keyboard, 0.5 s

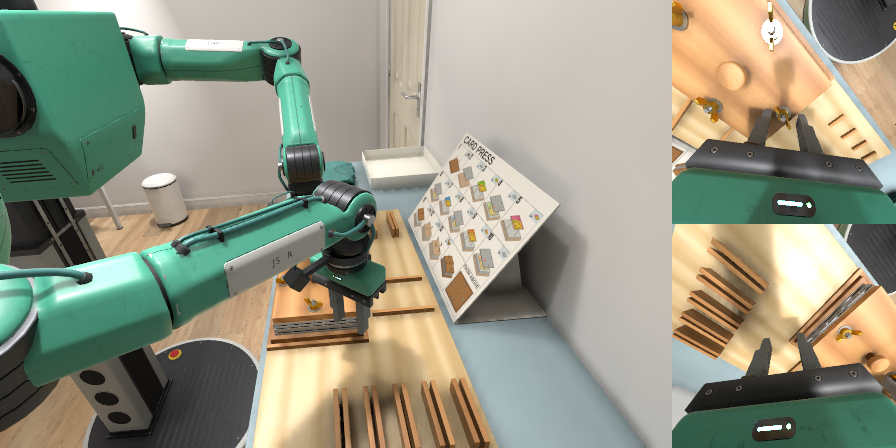R -6 437 420, 0 100 0, -79 0 61, 38. L -84 459 663, 0 100 0, -61 0 79, 38. Base. Camera 1360, -4 51 86, 100 7 0

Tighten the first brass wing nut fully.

R> a1 r3 w9 z8 L> a11 r29 w28 q29
